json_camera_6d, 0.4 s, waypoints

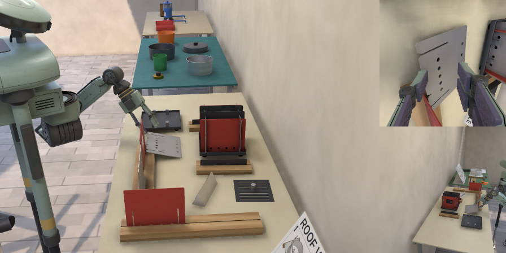R -163 -1 1629, 56 81 17, 82 -51 -27, 44. Base. Camera 805, -2 -90 -45
{"arm": {"position": [-0.163, -0.001, 1.629], "rotation": [0.135, -0.288, 0.948, 0.817, -0.509, -0.271], "gripper": 0.044}, "base": [0.000, 0.000, 0.000]}

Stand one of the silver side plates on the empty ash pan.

{"arm": {"position": [-0.191, 0.006, 1.634], "rotation": [0.282, -0.276, 0.919, 0.469, -0.796, -0.383], "gripper": 0.044}, "base": [0.000, 0.000, 0.000]}
